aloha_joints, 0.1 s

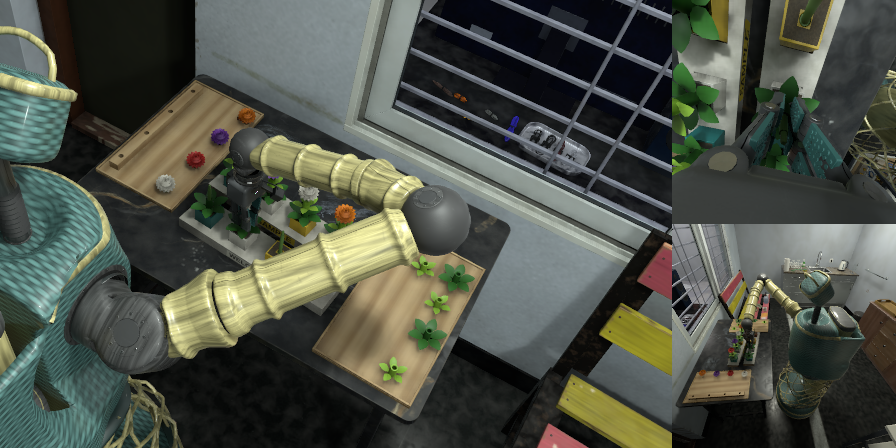R joints 124 43 53 133 101 65 -3, 525 -134 110, 0 0 -100, -99 13 0, 11. Torso joints 533. Base. Camera -382 -664 1428, 60 20 -77, 48 -86 15
[2.171, 0.758, 0.920, 2.328, 1.760, 1.137, -0.054, 0.10, 0.533, 0.000, 0.000, 0.000]

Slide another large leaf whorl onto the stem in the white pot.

[2.161, 0.755, 0.911, 2.329, 1.742, 1.126, -0.047, 0.05, 0.533, 0.000, 0.000, 0.000]
